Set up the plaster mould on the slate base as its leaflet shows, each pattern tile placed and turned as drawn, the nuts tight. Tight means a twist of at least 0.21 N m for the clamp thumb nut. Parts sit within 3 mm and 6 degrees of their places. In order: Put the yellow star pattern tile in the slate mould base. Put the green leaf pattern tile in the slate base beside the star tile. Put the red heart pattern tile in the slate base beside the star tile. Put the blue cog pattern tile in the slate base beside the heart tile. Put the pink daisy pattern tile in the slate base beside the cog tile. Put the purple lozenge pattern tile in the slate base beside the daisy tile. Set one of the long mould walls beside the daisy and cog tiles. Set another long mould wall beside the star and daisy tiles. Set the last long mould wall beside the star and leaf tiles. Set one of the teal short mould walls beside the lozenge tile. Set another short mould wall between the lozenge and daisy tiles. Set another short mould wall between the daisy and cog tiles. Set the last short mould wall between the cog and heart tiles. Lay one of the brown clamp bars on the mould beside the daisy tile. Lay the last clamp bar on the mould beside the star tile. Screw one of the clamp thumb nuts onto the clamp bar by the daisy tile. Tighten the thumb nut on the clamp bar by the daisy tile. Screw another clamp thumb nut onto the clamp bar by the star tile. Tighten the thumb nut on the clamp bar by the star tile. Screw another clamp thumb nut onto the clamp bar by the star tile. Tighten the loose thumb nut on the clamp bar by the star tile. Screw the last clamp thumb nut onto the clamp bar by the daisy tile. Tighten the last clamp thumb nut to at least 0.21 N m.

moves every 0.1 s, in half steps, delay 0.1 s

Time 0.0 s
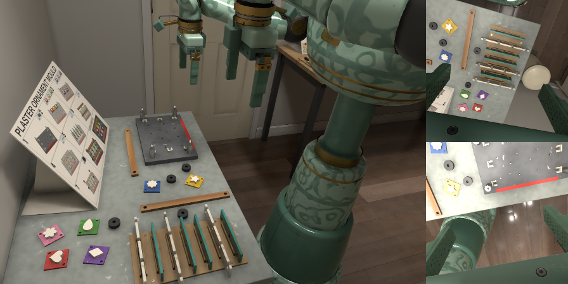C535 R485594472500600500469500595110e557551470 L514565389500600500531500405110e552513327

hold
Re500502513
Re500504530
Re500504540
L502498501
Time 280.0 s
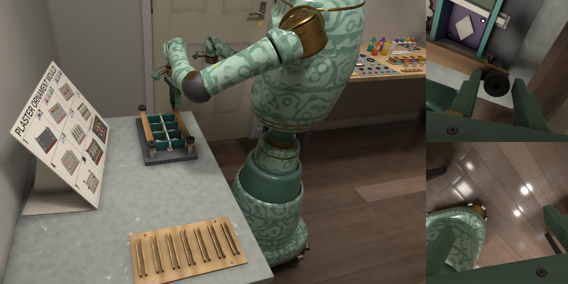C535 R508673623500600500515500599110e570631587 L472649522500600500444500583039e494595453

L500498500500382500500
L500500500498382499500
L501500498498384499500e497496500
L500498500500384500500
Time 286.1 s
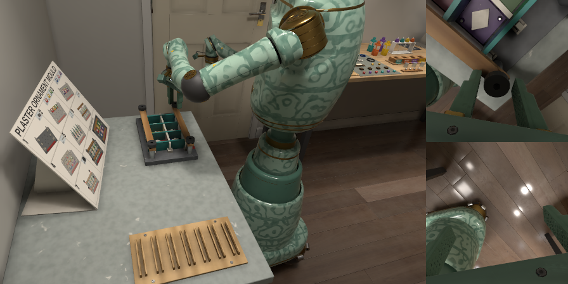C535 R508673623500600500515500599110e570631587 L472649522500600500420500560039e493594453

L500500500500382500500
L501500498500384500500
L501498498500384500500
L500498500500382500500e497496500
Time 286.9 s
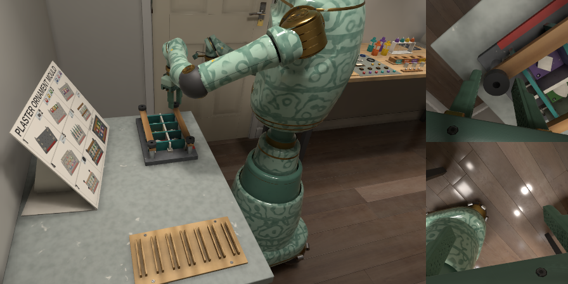C535 R508673623500600500515500599110e570631587 L472649522500600500456500410039e491590453

L501498498500384500500
L501500498500392500461e498498499
L500500500500432500500
L500500500500476500500
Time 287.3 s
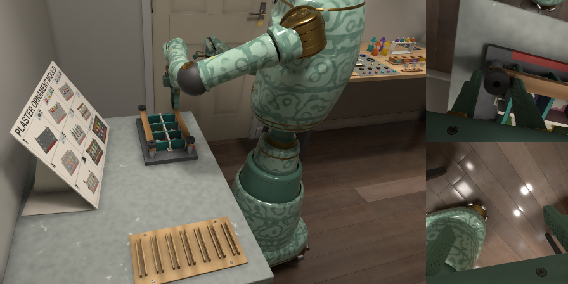C535 R508673623500600500515500599110e570631587 L472649522500600500540500408029e490589452

hold
hold
hold
L500500500500548500500
L500500500500596500500
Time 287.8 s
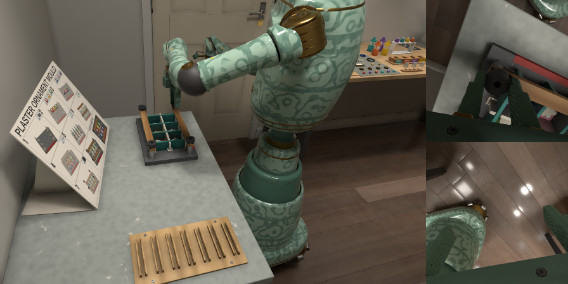C535 R508673623500600500515500599110e570631587 L472649522500600500549500413028e490589452

L500500500500612500500
L501500498500616500500
L501500498500614500500
L501500498500614500500
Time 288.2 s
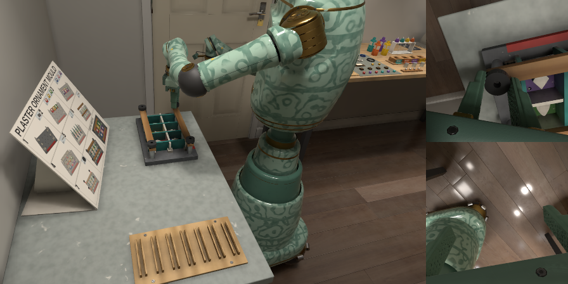C535 R508673623500600500515500599110e570631587 L472649522500600500473500404028e491590453

L500500497501616498500e507514500
L500500497501616498500
L500500497500614500500
L500500497500614500500
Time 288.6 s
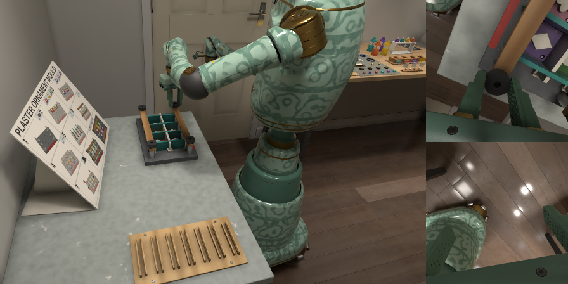C535 R508673623500600500515500599110e570631587 L472649523500600500409500458028e492592453

L498500496500616500500
L498500496500614500500
L498500496500614500500
L498500496500616500500e507512500
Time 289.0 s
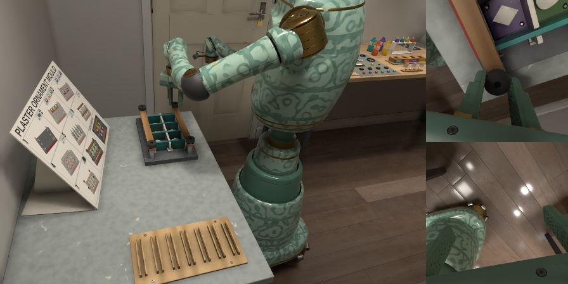C535 R508673623500600500515500599110e570631587 L472649523500600500409500541028e493593453

L497500498500616500500
L497500498500614500500
L495500496502614501500
L497500498502612501500
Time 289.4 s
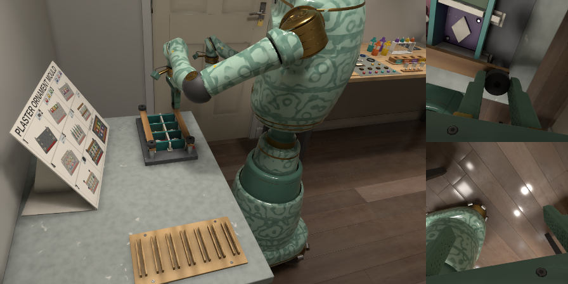C535 R508673623500600500515500599110e570631587 L472649522500600500473501596028e494595454

L496500499502614501500
L496500499502616501500
L496500499502616501500e507512500
L496500499503614500500
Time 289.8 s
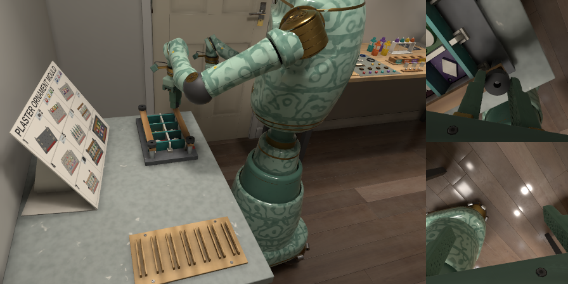C535 R508673623500600500515500599110e570631587 L472649522500600499555501583028e495596454

L497500500503612500500
L497500500503610500500
L497500500500582500500
L497498500500546500511
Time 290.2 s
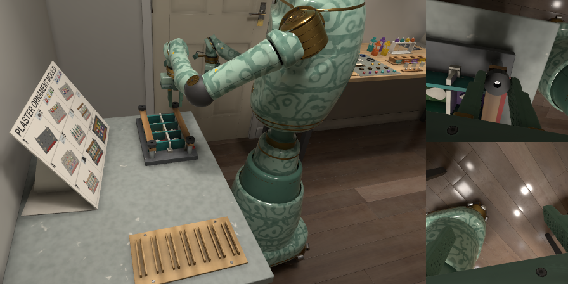C535 R508673623500600500515500599110e570631587 L472649522500600500599500513028e496598454

L497498500500520500500
L499500502
hold
L503500500500492500500
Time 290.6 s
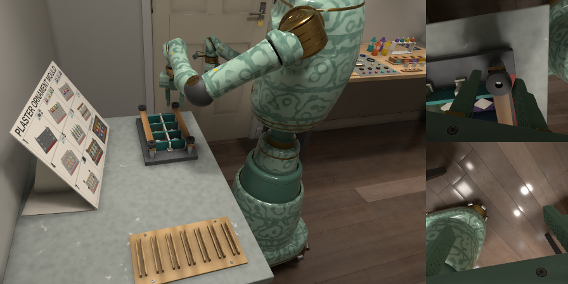C535 R508673623500600500515500599110e570631587 L471649522500600500600500492039e496598454

L501498498500452500500
L500498500500408500500e501500498
L500500500500386500500
L503500500500382500500
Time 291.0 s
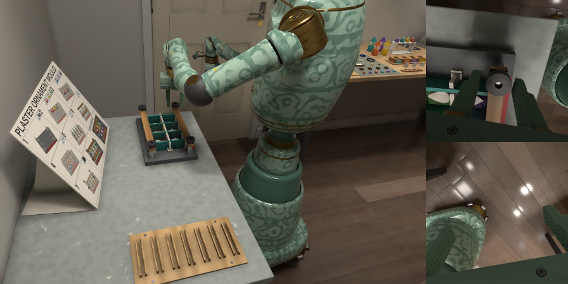C535 R508673623500600500515500599110e570631587 L471649522500600500596500527039e496598454

L501498498500382500500
L500498500500382500500
L500500500498384499500
L500500500498384499500e499496502
